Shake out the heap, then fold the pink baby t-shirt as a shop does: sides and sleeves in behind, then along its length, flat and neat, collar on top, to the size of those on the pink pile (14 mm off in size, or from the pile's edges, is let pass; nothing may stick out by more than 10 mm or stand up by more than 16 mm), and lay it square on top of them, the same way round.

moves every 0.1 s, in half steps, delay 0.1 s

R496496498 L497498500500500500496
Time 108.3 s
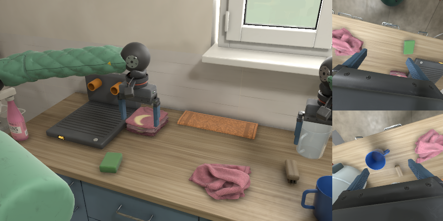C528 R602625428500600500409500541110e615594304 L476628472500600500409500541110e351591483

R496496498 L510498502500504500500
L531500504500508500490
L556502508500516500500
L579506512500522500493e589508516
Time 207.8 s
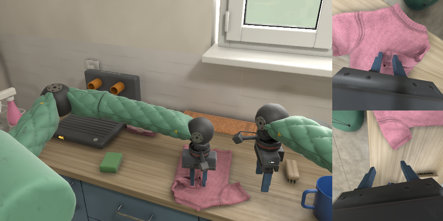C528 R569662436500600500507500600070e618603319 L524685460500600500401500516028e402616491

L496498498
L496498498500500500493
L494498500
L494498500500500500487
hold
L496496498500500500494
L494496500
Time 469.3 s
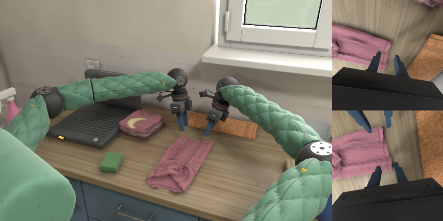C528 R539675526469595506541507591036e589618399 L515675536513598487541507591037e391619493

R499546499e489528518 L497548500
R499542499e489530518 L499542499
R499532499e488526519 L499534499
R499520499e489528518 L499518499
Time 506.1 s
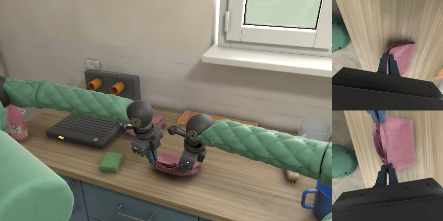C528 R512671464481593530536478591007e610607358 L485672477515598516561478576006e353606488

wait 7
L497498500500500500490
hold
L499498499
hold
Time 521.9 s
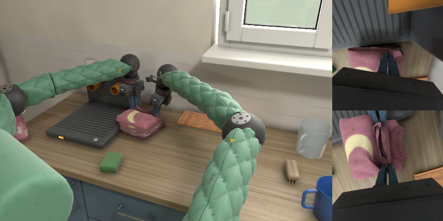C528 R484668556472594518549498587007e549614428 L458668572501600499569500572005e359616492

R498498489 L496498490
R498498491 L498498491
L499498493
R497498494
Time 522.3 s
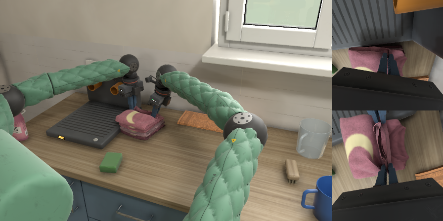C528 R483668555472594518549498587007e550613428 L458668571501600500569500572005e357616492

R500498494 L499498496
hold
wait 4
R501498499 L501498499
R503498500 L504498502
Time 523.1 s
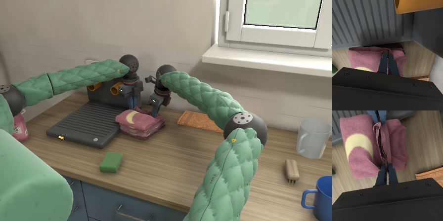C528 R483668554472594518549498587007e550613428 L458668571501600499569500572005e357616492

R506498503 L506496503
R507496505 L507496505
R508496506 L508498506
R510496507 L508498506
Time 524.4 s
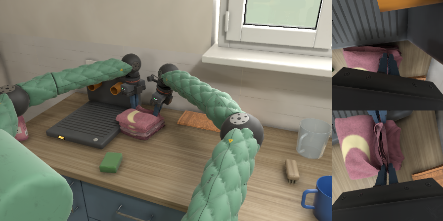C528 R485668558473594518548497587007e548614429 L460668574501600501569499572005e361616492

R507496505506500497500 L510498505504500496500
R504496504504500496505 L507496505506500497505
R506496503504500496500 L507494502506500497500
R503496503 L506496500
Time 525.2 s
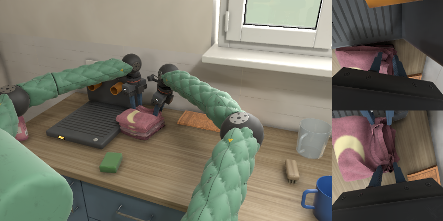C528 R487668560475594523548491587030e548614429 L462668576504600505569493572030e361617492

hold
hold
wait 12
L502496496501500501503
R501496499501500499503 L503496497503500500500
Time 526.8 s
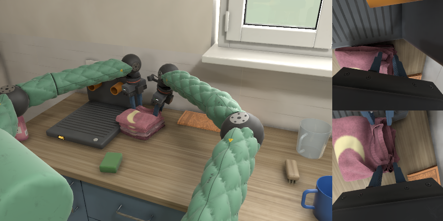C528 R486668560475594523548491587030e548614429 L462668576505600506569493572030e360617492

R501496499503500497507 L503494497503500497505
R503494500507500496500 L503494500504500496500
R503494500509500495505 L504494502507500496506
R504494502509500495500 L507494502509500495500
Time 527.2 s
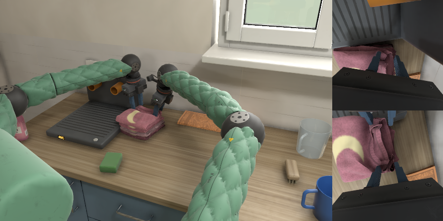C528 R487668561477594526548487587043e548613428 L463668577506599508569490572043e360617492

R506494503507500496505 L507494502509500495505
R504492504507500496500 L506496503509500495500
R504494504509500495500 L507496505509500495500
R505496506509500495500e484508509 L507496505509500495500
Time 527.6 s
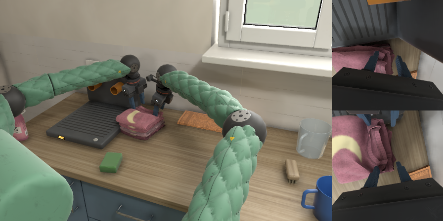C528 R488667562480593531547481586048e549611428 L464668578510598514569483571048e357617492

R507496505509500495500e484510512 L507496505509500495500
R506496503507500496500e484512512 L504494504507500496500
R506496503506500497503 L504496504506500497500
hold
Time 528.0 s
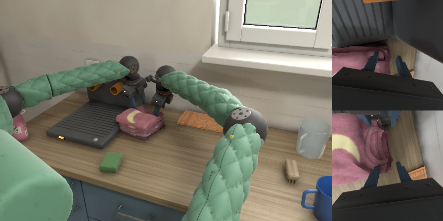C528 R489667564484592536547475585048e549609427 L465667579513597520568477570048e356617492

R501496499
L500496497
hold
hold
hold
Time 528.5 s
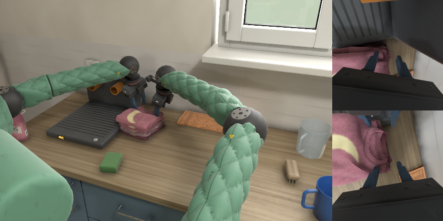C528 R489667564484592537546474585051e549609427 L465667580513597520568476569048e356617492

hold
R501496499 L501496499
R503496500501500499497 L503496500501500499500
R503496500 L504496502
R504496502504500499500 L503496503503500497500
R506496503504500499500 L506496503504500499500
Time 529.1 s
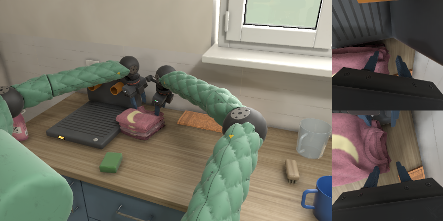C528 R489667565484591538546473584048e549609427 L465667581514597521568475569048e356618492

R506496503503500497500 L506498503504500499500
R506498503503500497500 L506496503
R506498503 L501496504503500497497
R504496502504500499500 L503496503
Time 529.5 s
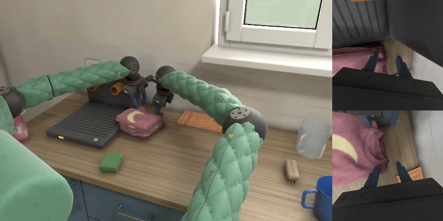C528 R490667566486591540546470584048e549609427 L466667582515596523567473569048e356618492

R503496500 L503498500
L503496497503500500500
hold
hold
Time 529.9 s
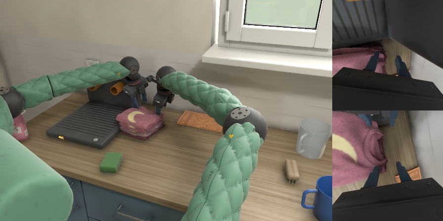C528 R491667567486590541546469583048e549609427 L467667582516596525567471568045e356618492

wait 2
R501492499 L503492500
R503484500 L503486500
R501476499499500501500 L503476497499500501500
R500472494496500501500 L500470494494500503500
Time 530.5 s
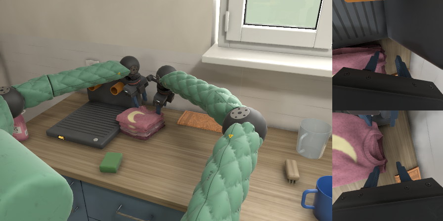C528 R491666567486590541546469583048e549609427 L467667583516596525567471568045e356618492

R498470491494500503500 L498468491493500504500e537492504
R498470489493500504500 L496470490493500504500
R498472486491500505500 L496470487493500507500
R498474486490500507500 L498474486491500505500
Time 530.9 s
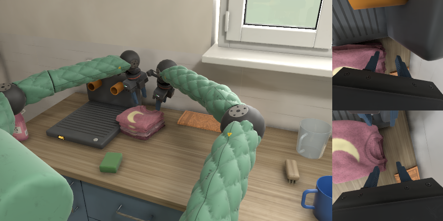C528 R490661566484592537546474585048e547607427 L466661582514597520568476569045e359614491

R498480486493500507500 L498478486493500504500
R499484487496500504500 L496484490496500504500
L500488492497500503500
L500492494
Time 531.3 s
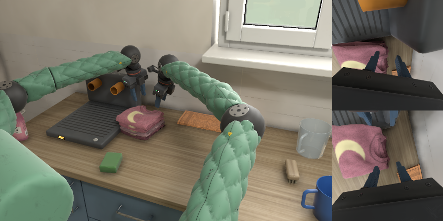C528 R490657564481593532547480586048e547607427 L465657580511598515569482570045e361612491

R502496496
hold
hold
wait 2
R502496496
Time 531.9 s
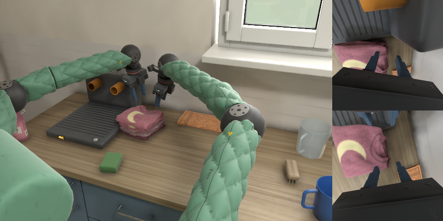C528 R490656564481593532547480586048e547606427 L465657580510598515569483571045e361612491

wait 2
R496498484497502503500 L492496488499498501500
R493498471494502503500 L482494478494496503503
R488496457493502504500 L472494469493494504500
R481496447491502505500 L463494463490492504500
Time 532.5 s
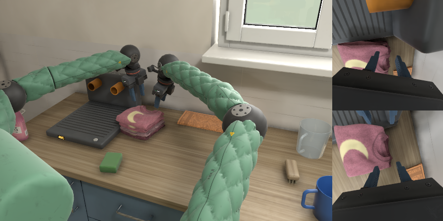C528 R489657561480593530548483586048e549606426 L464657578509599513568484572046e359612491

R480498443490502507500 L459496459490490504500
R482500443490502507500 L456498461489490502500
R484500444491502505500 L456500464489492502500
R485500446491502505503e512504495 L455502466490492501500
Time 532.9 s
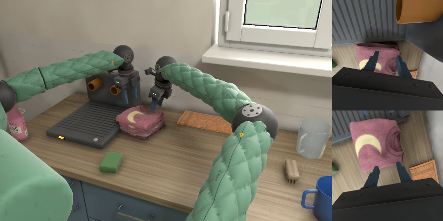C528 R485657550476594524550490586048e555605422 L455657570506600506563491577048e351612489

R487500447491502505500 L456504467491490502500
R488500446491502505500 L453504470491490502500
R492502456493502504500 L461504473491492502500
R494500470494502503500 L474502481493494501500
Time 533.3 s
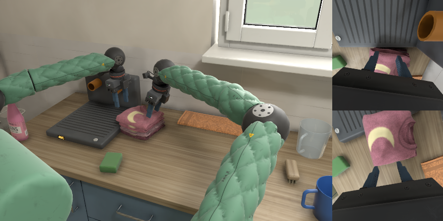C528 R482657539474595519552497585051e561602418 L445658564505600500558497582048e341613487

R498500483 L485502489
R500498492
hold
R502496496
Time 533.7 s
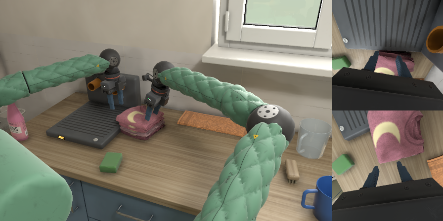C528 R481658536473595517553500585051e562602417 L441659562504600497556500583048e337614486

R500496494
R495496491 L499496487
R488496487 L497496479
R480498481 L494496467
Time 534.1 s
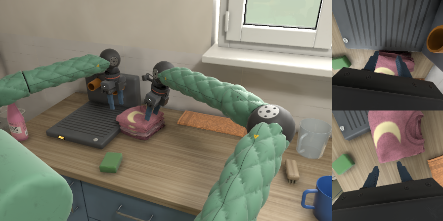C528 R481658535473595517553500585051e562602417 L441659561504600497556500583048e337614486

R475500476 L493498463e492502497
R473502476 L493500460
R475502479 L497498462
R475502482 L500502465
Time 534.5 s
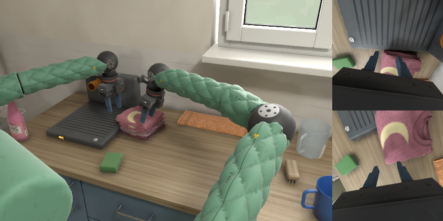C528 R476659531473595517553500585051e562601416 L440659554504600498556500583048e332613484

R478504485 L501504469
R479506486 L503504470
R482508489 L505504473
R482510492 L508510473
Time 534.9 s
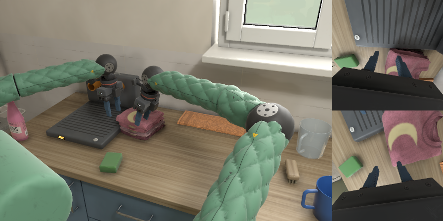C528 R470660528473595517553500585051e562601417 L440661548504600497556500583048e329614483

R482516495 L509516478
R486522497e484518518 L509522483
R492526497 L506524489
R496522498 L505520493
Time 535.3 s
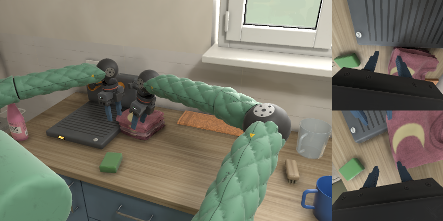C528 R467664528473595517553500585051e560602418 L441665544504600497556500583048e328615483

R499516496 L502514496
hold
hold
hold
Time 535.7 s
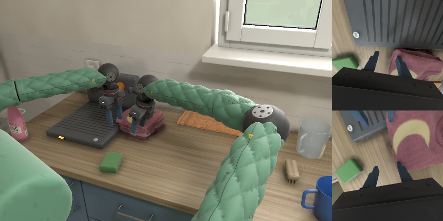C528 R466668527473595517553500585051e560603419 L442669543504600497556500583048e328616483

R501498499 L500498497
hold
hold
R501496499 L501496499
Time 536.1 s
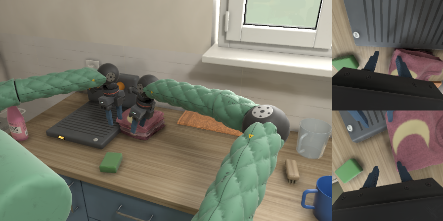C528 R466668528473595517553500585051e560603419 L441669543504600497556500583048e328617483

R503496500 L503496500
R504498502 L504496502
R503498503 L506498503
R504496504 L506498503
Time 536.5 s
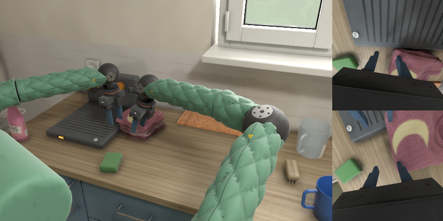C528 R467668528473595517553500585051e560604419 L442668544504600497556500583048e328617484

R506496503 L506496503
R506496503 L506496503
R504496502 L504496502
R504496502 L503496500
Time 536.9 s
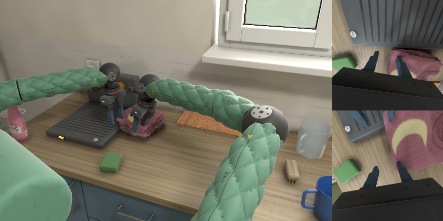C528 R467668530473595517553500585051e560604419 L443669545504600497556500583048e330617484

L503496500
hold
hold
hold
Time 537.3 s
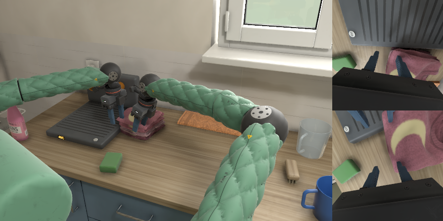C528 R468668530473595517553500585051e559604419 L443669546504600497556500583048e330617484

R501496499 L501496499
R503496500
R504496502 L504496502
R503498503 L504496504
R504498504 L504496504
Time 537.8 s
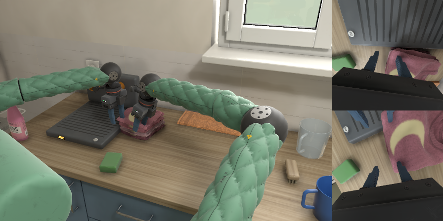C528 R468668531473595517553500585051e559604420 L444669546504600497556500583048e331617485

R506496503 L504496504
R506496503 L506496503
R506496503 L506496503
R504496502 L504496502
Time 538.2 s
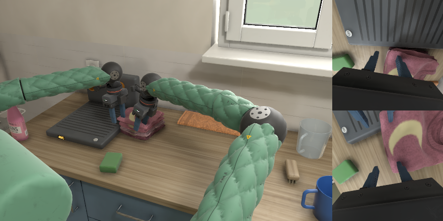C528 R469668532473595517553500585051e559605420 L444669548504600497556500583048e332617485

R503496500 L503496500
hold
R501496499
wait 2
L501486499
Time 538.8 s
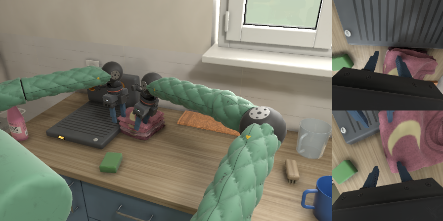C528 R469668533473595517553500585051e559605420 L445669548504600497556500583048e333617485

L500474500
L500464500
L501460501
L507466507504502499500
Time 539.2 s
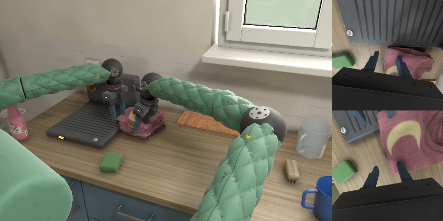C528 R469668533473595517553500585051e559605420 L445665549504600497556500583048e333615485

L512476516506504497500
L517484525507506499500e534496510
R500498497 L524486532507506499500
L530486538509506498500
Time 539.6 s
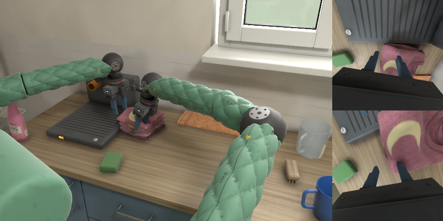C528 R469668533473595517553500585051e559605420 L447660553505600500558497581048e336613486

L532488541507506496500
L529490544507506496500
L531492542509506498500
L531496539510506499500
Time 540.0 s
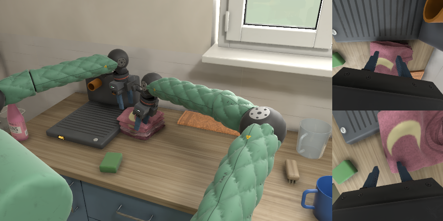C528 R469668533473595517553500585051e559605420 L453658562508600505561492578048e344612488

L532498538511506498500
L530502538511508498500
L531506537511508498500
L527508532511508498500
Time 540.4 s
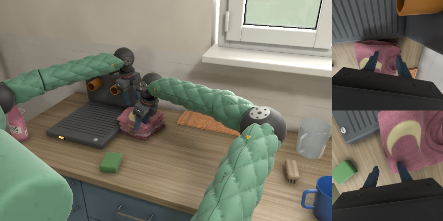C528 R469668533473595517553500585051e559605420 L459658571510599511565485574048e351613490

L520510525511506498500
L514522515509504498500
L508532509507502496500e518522508
L503532503
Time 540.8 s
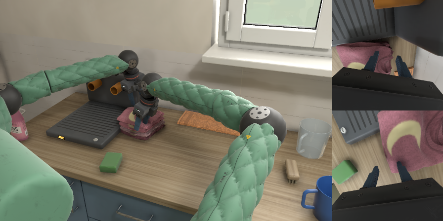C528 R469668533473595517553500585051e559605420 L464662577512598518568479570048e355615491

L501522499504500499500
L503510497
L503500497501500499500
hold
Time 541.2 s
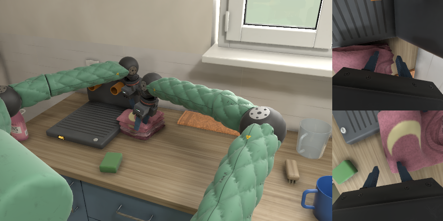C528 R469668533473595517553500585051e559605420 L464668578513597520568477569048e354617491

hold
L501496499
L503496500
L506496503503500500500
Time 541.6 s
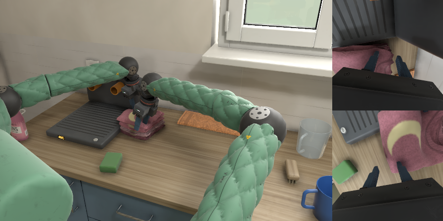C528 R469668533473595517553500585051e559605420 L464668578514597520568476569048e354617491

L505496506504500499500
L505496506503500497500
L505496506503500497497
L507496505504500499500
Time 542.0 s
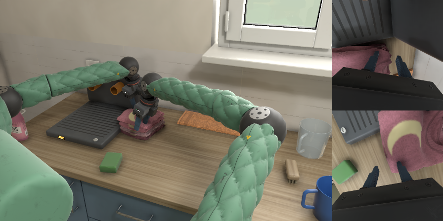C528 R469668533473595517553500585051e559605420 L465668580515596522568474569048e355617491

L507496505504500499500
L504496504503500497500
L503496503
L503496500
